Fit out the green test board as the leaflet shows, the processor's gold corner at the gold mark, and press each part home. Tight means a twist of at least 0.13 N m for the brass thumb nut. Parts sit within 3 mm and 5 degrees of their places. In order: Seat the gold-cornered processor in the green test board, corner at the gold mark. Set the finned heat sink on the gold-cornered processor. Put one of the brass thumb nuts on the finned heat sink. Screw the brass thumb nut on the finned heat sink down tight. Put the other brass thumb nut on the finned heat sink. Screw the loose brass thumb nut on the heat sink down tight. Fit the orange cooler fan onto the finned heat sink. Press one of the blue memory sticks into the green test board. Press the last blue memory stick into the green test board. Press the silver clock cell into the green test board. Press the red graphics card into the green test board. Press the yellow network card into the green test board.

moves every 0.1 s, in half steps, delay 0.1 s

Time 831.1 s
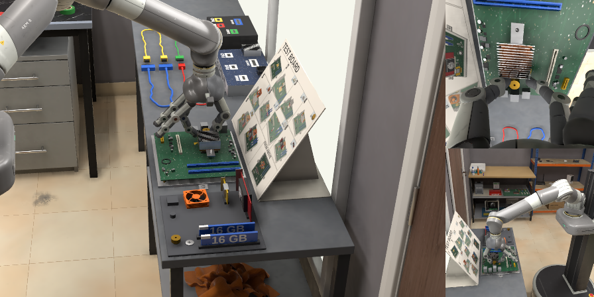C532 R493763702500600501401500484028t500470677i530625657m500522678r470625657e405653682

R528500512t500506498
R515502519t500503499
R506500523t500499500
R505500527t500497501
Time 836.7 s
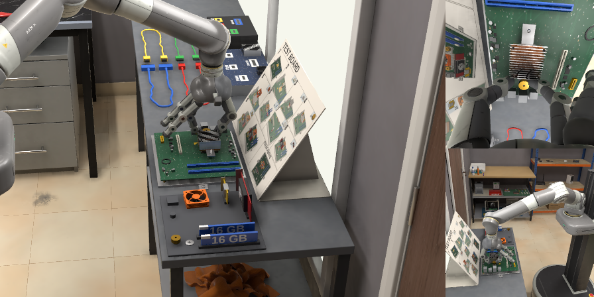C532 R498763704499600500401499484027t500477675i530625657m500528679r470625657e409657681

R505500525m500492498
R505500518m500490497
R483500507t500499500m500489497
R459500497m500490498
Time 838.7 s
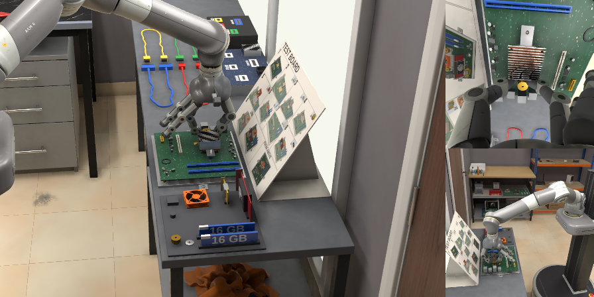C532 R498763704500600500401500484026t500476676i530625657m500526679r470625657e409657681

R503500526
R506500523m500493498
R505500518m500491498
R480500508m500490498
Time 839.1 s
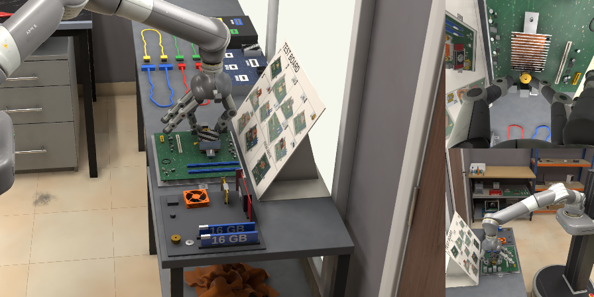C532 R498763709499600500401500484030t500475676i530625657m500528679r470625657e409659682

R459500497m500491498
R464498487m500497499
R486500479m500502500
R498500477m500503501
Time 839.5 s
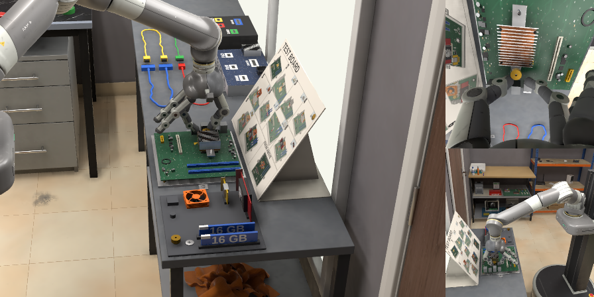C532 R492763708500600501401500484023t500473676i530625657m500520677r470625657e404654683

R503500472m500503501
R501502471t500505499
R502502474t500507498
R514500489t500508498
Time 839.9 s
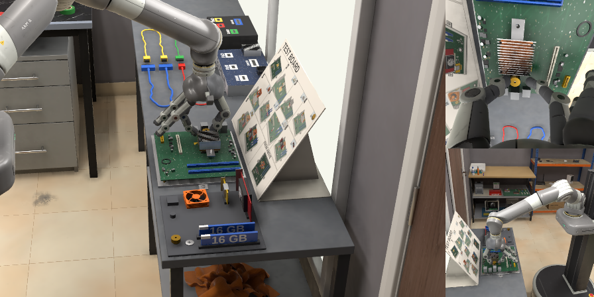C532 R493763703500600501401500484029t500470677i530625657m500522678r470625657e405653682

R527500504t500508498
R528500512t500506499
R515500519t500502500
R506500523t500498501
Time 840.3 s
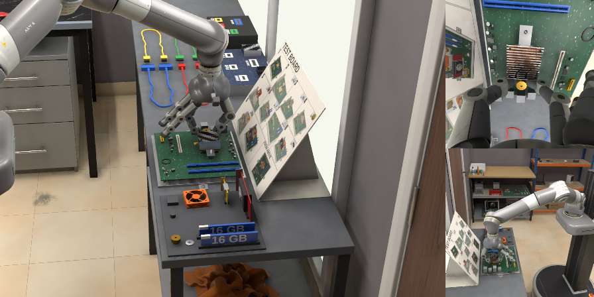C532 R497763703499600500401500484023t500477675i530625657m500524678r470625657e408656681

R505500527m500496499
R506500523m500493498
R503500517t500498500m500492498
R481500506m500491498
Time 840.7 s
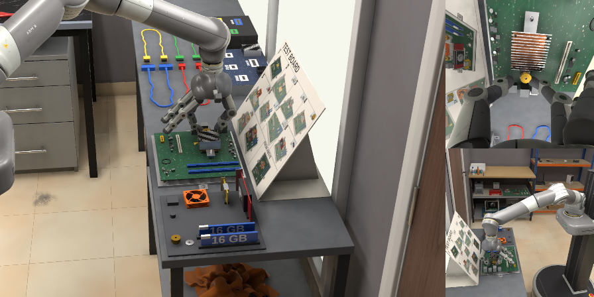C532 R498763709499600500401499484028t500476676i530625657m500528679r470625657e409659682

R461498498m500491498
R463498488m500497499
R483500480m500502500
R501500476m500503501
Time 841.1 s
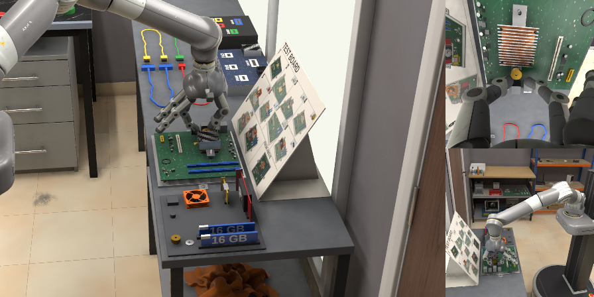C532 R492763708500600501401500484023t500473676i530625657m500520677r470625657e404654683

R503502470
R503502468t500505499
R504502469t500507499m500501500
R514500485t500509498
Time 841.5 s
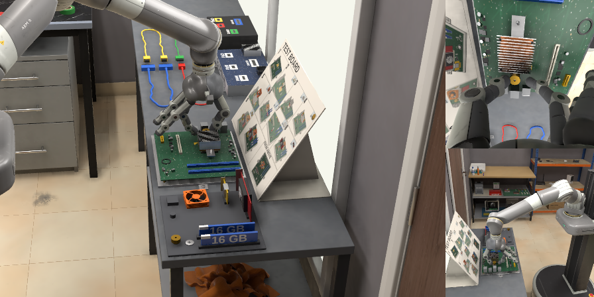C532 R493763703500600501401500484029t500470677i530625657m500522678r470625657e405653682

R527500504t500508498
R528500512t500506498
R515500519t500501500
R506500523t500498501
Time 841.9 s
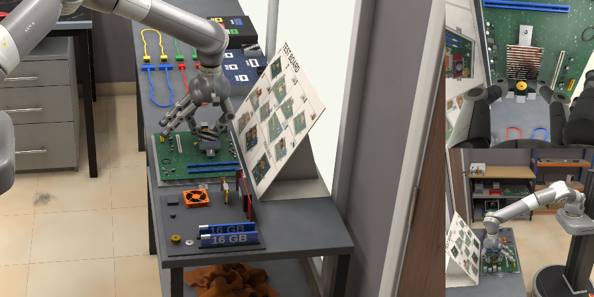C532 R497763704499600500401499484024t500478675i530625657m500525678r470625657e409657681

R505500527t500497501m500496499
R505500525m500493499
R504500520m500490498
R481500506m500491498
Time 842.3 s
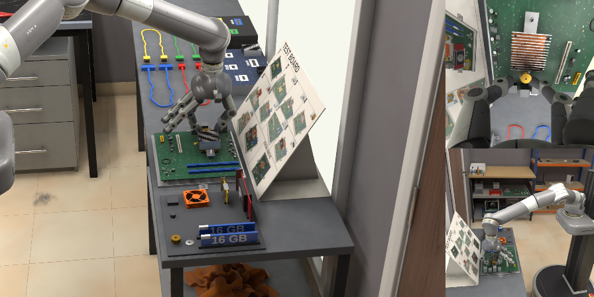C532 R498763708499600500401499484029t500476676i530625657m500528679r470625657e409659682

R459498497m500492498
R466498497m500497499
Rm500502500
Rm500503501
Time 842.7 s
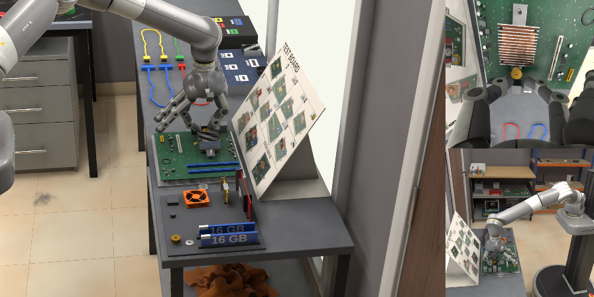C532 R492763709500600501401500484021t500475676i530625657m500520677r470625657e405656683

Rm500503501
R500498500500498500500
R502500496500488500500
R506500492500478500500
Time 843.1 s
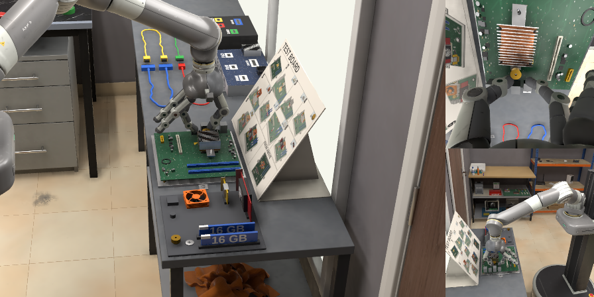C532 R492763709500600501402500482023t500475676i530625657m500522678r470625657e405656683

R508500488500472500500
R508500488498472499500
R508500488498472499500
R507500490500474500500t500504500m500496500
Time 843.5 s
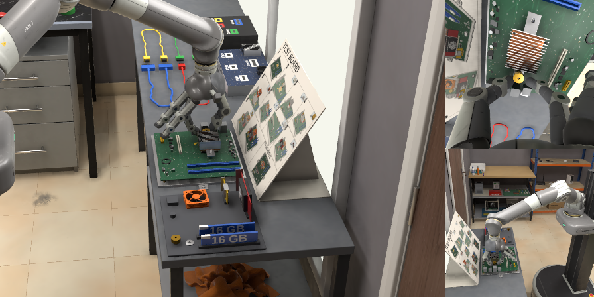C532 R494763706500600500407500462024t500475676i530625657m500523678r470625657e407654681

R506500492500484500500t500505500m500495500
Rt500505500m500495500
Rt500505498i500499501m500492497
Rt500514494i500494505m500476489r500496503
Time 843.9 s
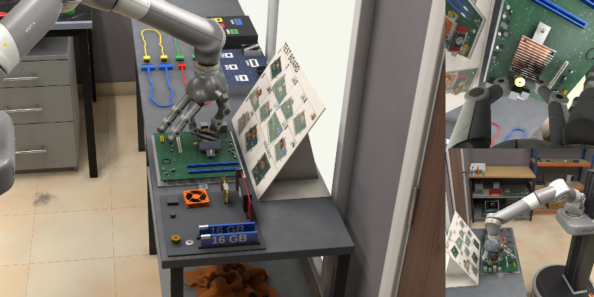C532 R495763705500600500412500453018t500478676i530625657m500520679r470625657e408654680

Rt500523489i500493506m500464481r500492506
Ri500492506r500492506
Rt500523489i500492506m500464481r500492506
R500498500500504500500t500523489i500492506m500464480r500492506
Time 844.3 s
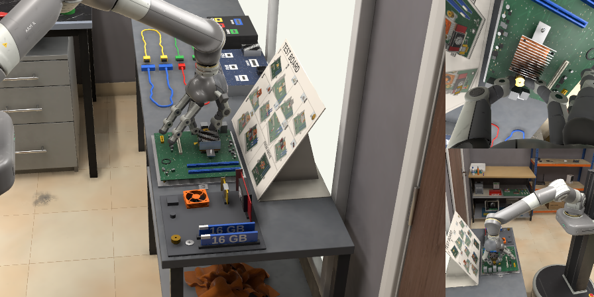C532 R495763705500600500412500453014t500480675i530617663m500518677r470617663e408654680

R500498500500524500500i500492505r500492505
R500498500500546500500i500492505m500463480r500492505
R500496500500556500500t500524488i500492505m500463479r500492505
R500498500500558500500i500492505m500462479r500492505
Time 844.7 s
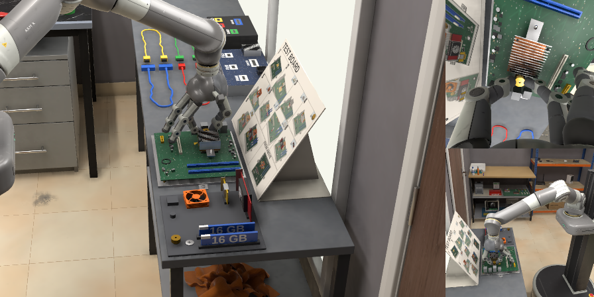C532 R495763705500600499405500470014t500480675i530608669m500518677r470608669e408655681

R498498499500558500500i500492505r500492505e478528527
R498498499501552498500t500518492i500495503m500470486r500495503e472542538
R500498500501530498500t500506498i500501499m500489496r500501499e479536530
R500496500500508500500t500499500i500505497m500501500r500505497
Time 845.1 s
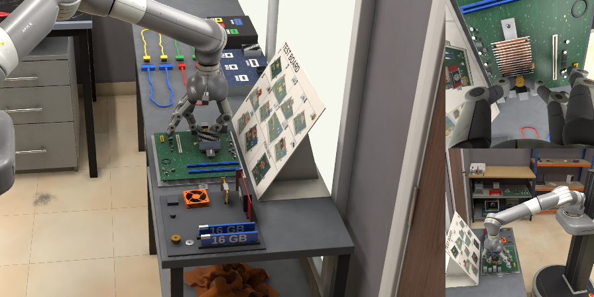C532 R495763705500600500401500516014t500480675i530599675m500517677r470599675e403664688

R500498500500490500500t500498500m500502500e494512508
R498500499500476500500t500498500m500502500e496508504
R498500499500456500500
R501498498500436500500
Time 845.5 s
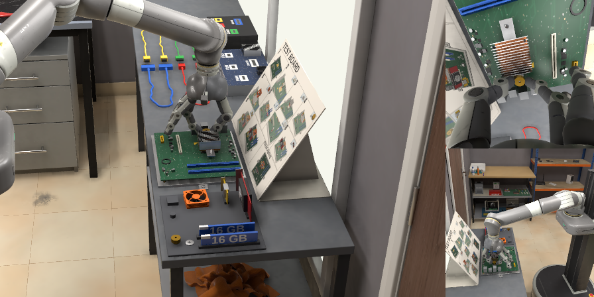C532 R495763705500600500400500504019t500477675i530604672m500520678r470604672e402664689

R500498500500428500500t500500499
R500500500500432500500t500499500i500521485r500521485
R501500498500458500500t500510497i500517488m500484494r500517488
Rt500520493i500506496m500469486r500506496
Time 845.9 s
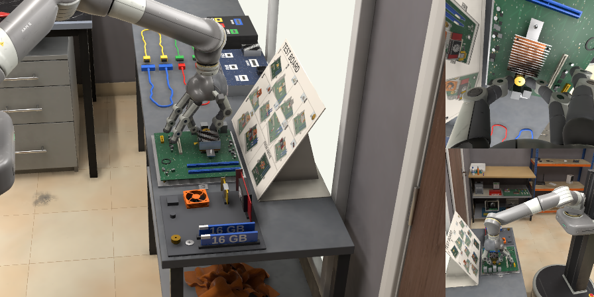C532 R495763705500600500409500459020t500477675i530609669m500521678r470609669e404660686

R500500500t500526488i500492506m500461478r500493505
Ri500492506m500463479
Rt500525489i500492505m500462479r500492505
R500498500500504500500t500524489i500492505r500492505
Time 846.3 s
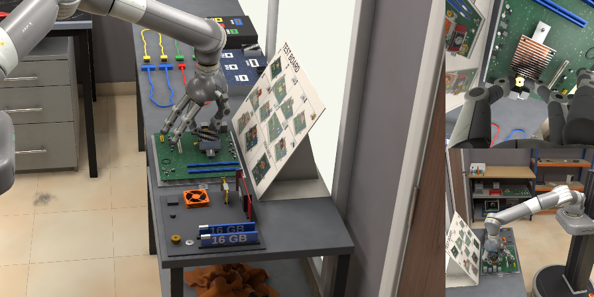C532 R495763705500600500411500454013t500481674i530612667m500518677r470612667e405660686

R500498500500524500500i500492505r500492505
R500498500500546500500i500492505r500492505
R500498500501556498500i500492504r500492505
R500498500501558498500
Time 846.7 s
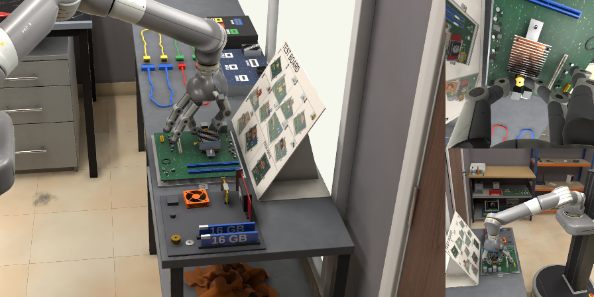C532 R495763705500600500403500476013t500481674i530602673m500518677r470603673e403662687

R500498500500558500500i500496502r500496502
R500498500500552500500t500519492i500498501m500470486r500499500e489528517
R498498499500532500500t500506498i500501500m500489496r500501499
R498498499500508500500t500499500i500502499m500501500
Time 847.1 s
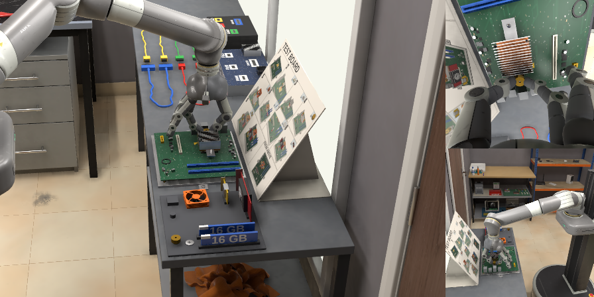C532 R495763705500600500401500513014t500481674i530597675m500518677r470598675e402666690

R500500500500492500500t500498500m500502500r500502499
R500500500500478500500
R498500499500456500500
R499500497500436500500
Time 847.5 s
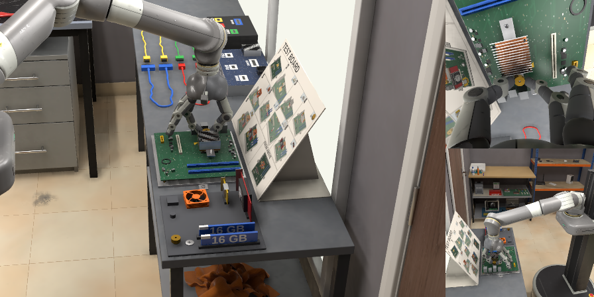C532 R495763705500600500400500509019t500478675i530599674m500520677r470600674e402666690

R501500498500428500500t500501499
R499500502500432500500t500498501i500525482m500498501r500525483
R499498502500458500500t500508498i500522485m500487496r500522485
Rt500518493i500512493m500472487r500510493
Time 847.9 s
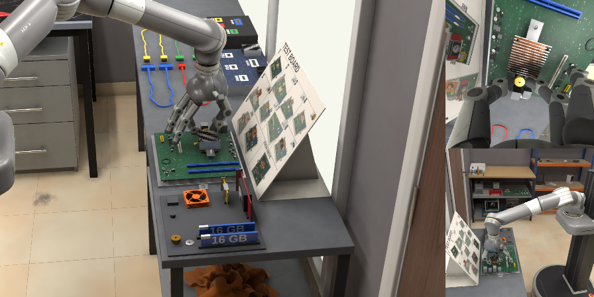C532 R495763705500600500410500455020t500477675i530611667m500520678r470613666e404661686

Rt500526488i500495504m500462478r500497502
Ri500492506m500463479r500495504
Rt500525488i500492506m500462479r500497502
R503498499500504500500t500525489i500492505r500498501
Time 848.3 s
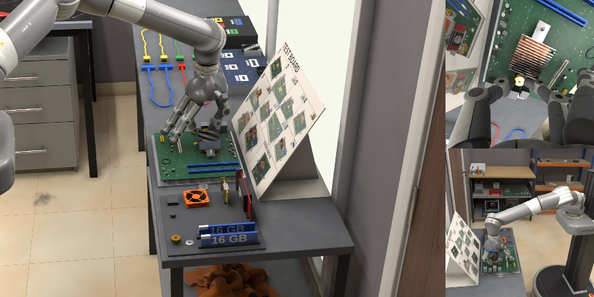C532 R495763705500600500411500453014t500480674i530612667m500517677r470611668e404661686

R501498498500524500500i500492505r500498501
R501498498501546498500i500493504r500496503
R502498496501556498500i500493504r500494504
R501498494500560500500i500494503m500463480r500495503
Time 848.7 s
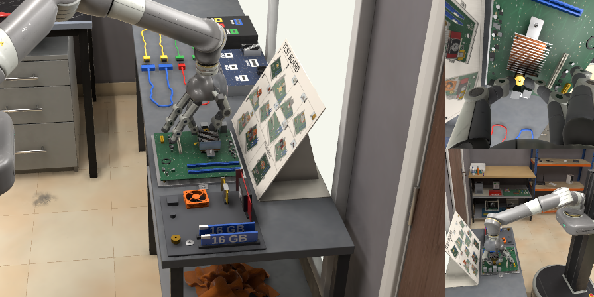C532 R495763706500600500403500475013t500480674i530604672m500517676r470608670e403663688

R501498494500560500500i500495503r500500499
R501498494498556499500t500525488i500496502r500500499e490534520
R501498494498534499500i500497501m500464480r500497501
R500500496500512500500r500493504
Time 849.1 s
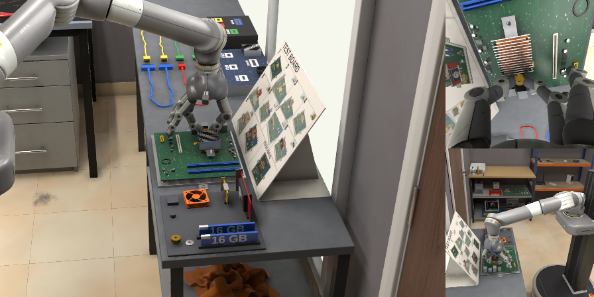C532 R495763706500600500401500515013t500480675i530598675m500517676r470604672e401668691

Ri500498500r500493504
hold
R500500500500500500500
hold
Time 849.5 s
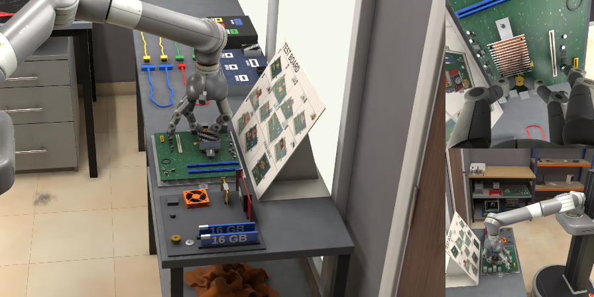C532 R495763706500600500401500517013t500480674i530595676m500517676r470598675e401668691

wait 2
Rt500521491m500468484r500499500
Rt500509497m500486495
Rt500499500m500500501r500501500
Rt500498500m500501500r500501500
Rt500497500m500502500
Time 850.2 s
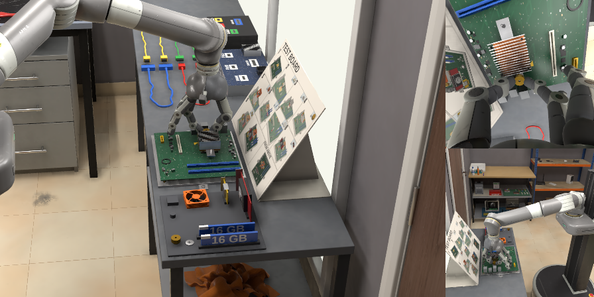C532 R495763706500600500401500517017t500478675i530595676m500519678r470598676e401668691

Rm500501499
Ri500502499m500502500r500502499
Rt500500499m500501500
Rt500501500m500501500
Rt500499500i500513493m500502500r500513492
Rt500498501i500516491r500519488
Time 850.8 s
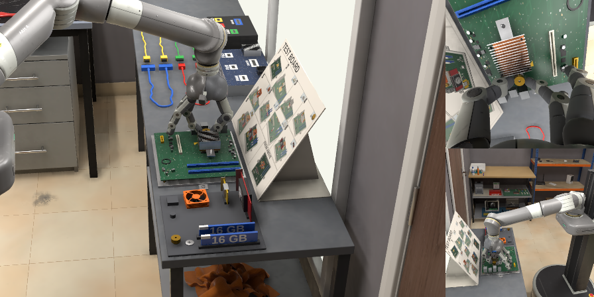C532 R495763706500600500401500517021t500477675i530599674m500521677r470602674e401668691

Ri500521487m500502501r500519487
Rt500498501i500516489m500502501r500512491
R500498500i500512491r500506495
R499480497r500505496
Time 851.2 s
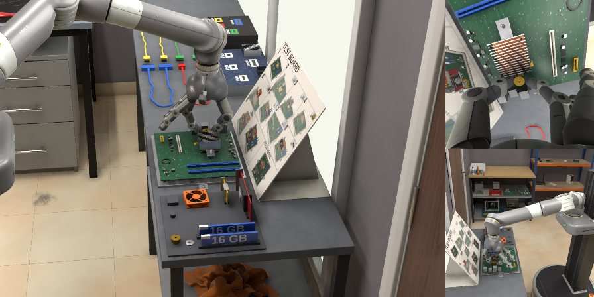C532 R495763706500600500401500517025t500475676i530621660m500523678r470619662e401668691

R500456496500502500500t500498500m500501500r500505496
R498444481r500504496
R495444462498498499500t500499500i500501499
R491464428500490500500
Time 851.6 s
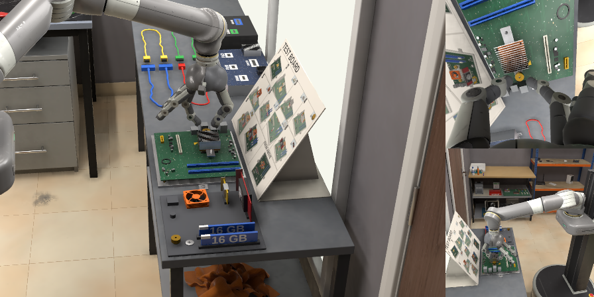C532 R495754703500600500402500518027t500473676i530624658m500524678r470623658e400664690

R486488397500482500500r500501499
R485502381499472502500
R484504380499462502500
R484504380500456500500
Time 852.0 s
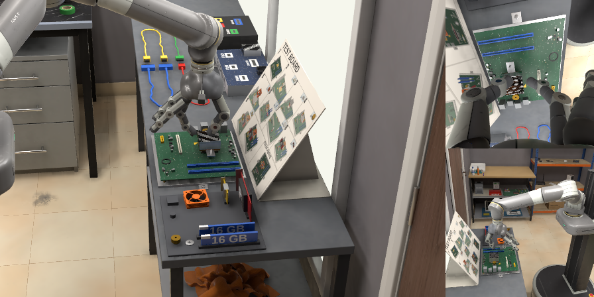C532 R491751677500600500400500496027t500473676i530624657m500524678r470625657e398649683

R483502382498452499500
R484504380497450501500
R484504380497448501500
R484504380499448502500
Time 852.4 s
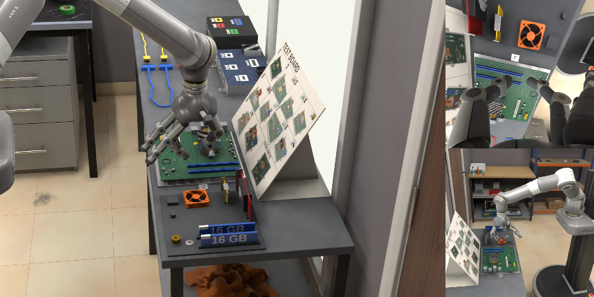C532 R488752650501600500409501458027t500473676i530624657m500524678r470625657e402637671

R483506382500450500500
R483506382498450499500
R483506382497450501500
R483508382499454502500
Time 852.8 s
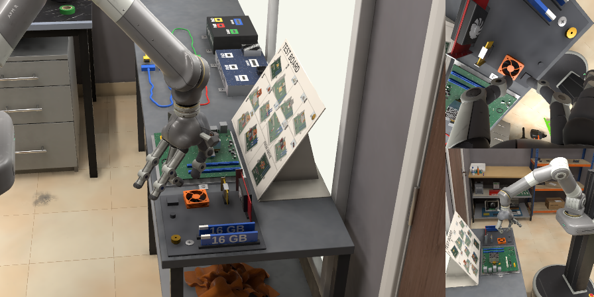C532 R484753627501600500429501430027t500473676i530624657m500524678r470625657e407630660

R484512383500458500500
R486512388500468500500
R485514399498478499500
R489518423498488499500
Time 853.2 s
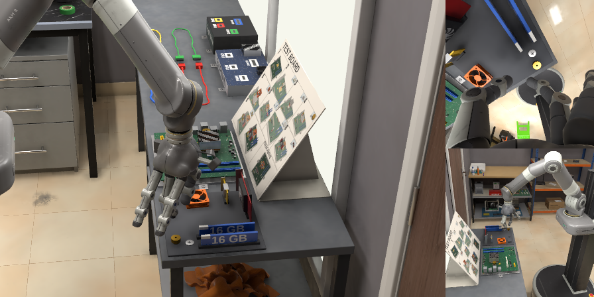C532 R481757599500600501453501411027t500473676i530624657m500524678r470625657e416625640

R493520447
R495514473
hold
hold
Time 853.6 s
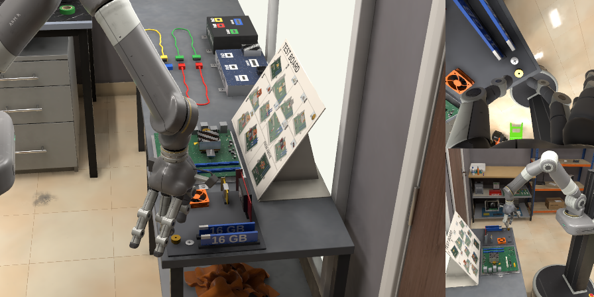C532 R480760592500600500455500411027t500473676i530624657m500524678r470625657e419626637

R500500500
hold
R500510500500498500500
R500522504
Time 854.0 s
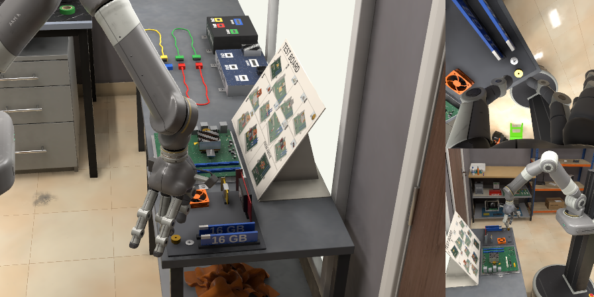C532 R480760592501600500455500410027t500473676i530624657m500524678r470625657e420626637

R500532504
R499536502499500502500
R500532500
R500526500
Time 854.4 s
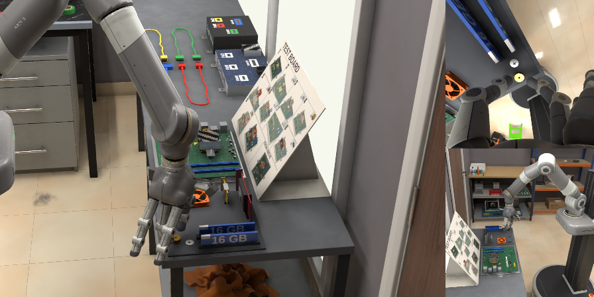C532 R479767592499600500456499410027t500473676i530624657m500524678r470625657e423629637

R500514500
R500504500
R500500500
Rt500502500m500498500
Rt500504500m500495500
Rt500504500
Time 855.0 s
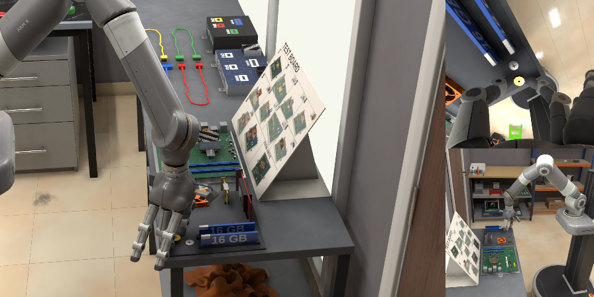C532 R480770592500600500456500410026t500474676i530624657m500523678r470625657e425631637

Rt500504500m500495500
Rt500504500m500495500
Rt500501500m500498499
Rt500501499i500497503m500496498r500496503
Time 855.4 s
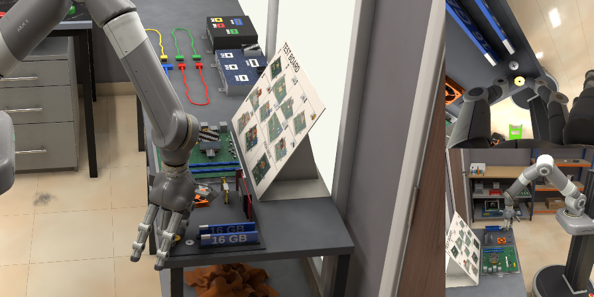C532 R480770592500600500456500410019t500477676i530624657m500520679r470625657e425631637

Ri500494505r500494505
Rt500503499i500493506m500495499r500494505
Ri500494505m500496499r500495504
Ri500494504r500495504
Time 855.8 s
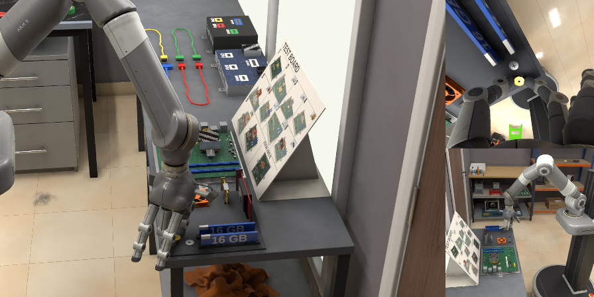C532 R480770592500600500456500410018t500477676i530619662m500519678r470619661e425631637

Rr500495504
R501488507
R504476520
R512474553500506500500
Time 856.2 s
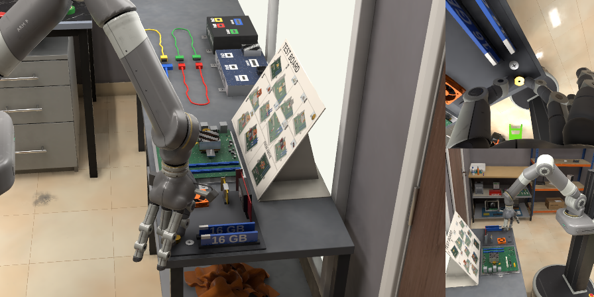C532 R480769593500600500455500410018t500477676i530613665m500519678r470614665e424631637

R520478586500514500500
R525480611500526500500e469514576
R527480621500540500500e467522584
R529480626500548500500
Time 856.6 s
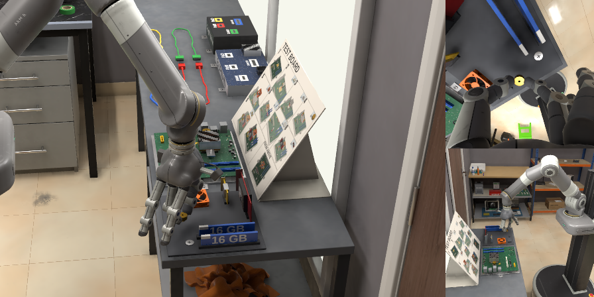C532 R484763614500600500442500419018t500477676i530613665m500519678r470613666e416632653

R530480624500550500500
R528482623500550500500
R527482625500552500500
R529484626502552501500
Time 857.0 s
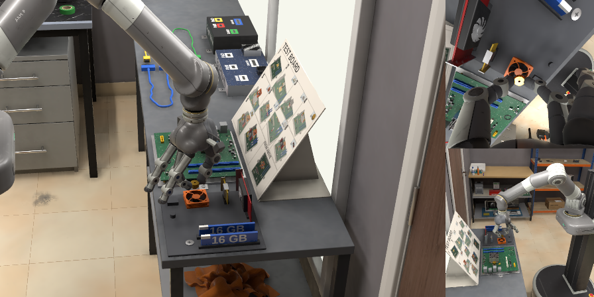C532 R490759638500600499418499443018t500477676i530613665m500519678r470613666e411638666

R529488626503550499500
R528492619501540498500
R525494611500530500500
R520504586502518501500
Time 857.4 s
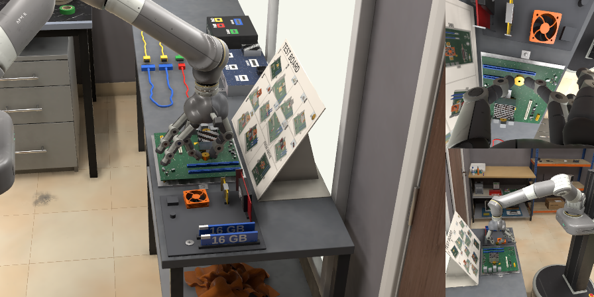C532 R496756669499600499402499479018t500477676i530613665m500519678r470613666e406651680

R514512558
R507510530503502499500
hold
hold
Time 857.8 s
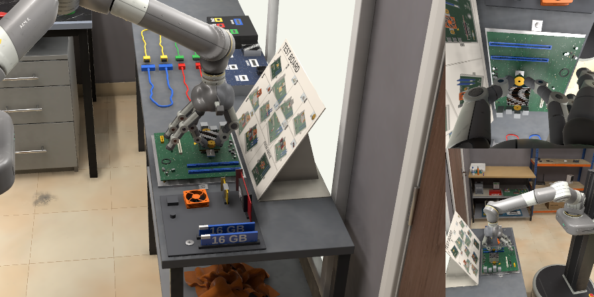C532 R499757681499600500401499485018t500477676i530613665m500519678r470613666e406655682

R501500498
hold
R501502498499498497500
R499502497
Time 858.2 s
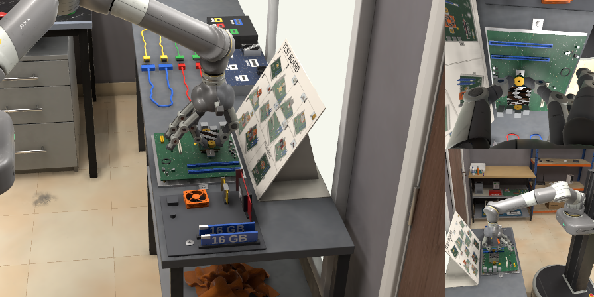C532 R499758681499600500401499484018t500477676i530613665m500519678r470613666e406655682

R498504499
R498506499
R500508500
R500508500
